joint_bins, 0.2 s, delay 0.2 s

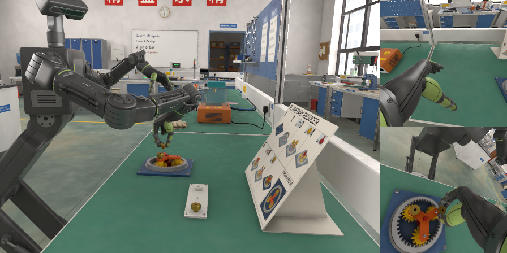R joints 64 31 -63 79 104 -103 -95, 434 -131 86, -1 1 -100, -81 59 1, 18, tips 15 29 124, 25 61 126, 6 63 125, -10 42 56, -22 42 51. L joints 21 69 0 127 74 -73 62, 438 273 254, 12 -53 -84, -98 -21 -1, 96, tips 15 12 123, 21 -106 124, 4 -106 125, -13 -107 122, -28 -104 102. Torso joints 405. Base. Camera 399 -1332 399, 11 97 -20, 99 -11 2

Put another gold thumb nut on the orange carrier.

127 128 128 128 128 128 127 7 128 128 128 128 128 128 128 128 128 128 128 128 128 128 128 128 128 128 128 128 128 128 255 128 128 128 128 128 128 128 128 128 128 128 128 128 128 128 128 128 128 128
